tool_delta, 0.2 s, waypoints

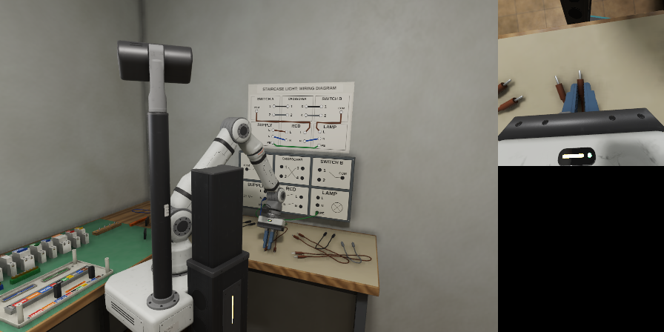R 90 540 1188, -17 91 -39, -91 0 42, 10. Base. Camera 556, 0 16 99, 100 -2 0

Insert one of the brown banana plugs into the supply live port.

R501500498500500500490 B500500500
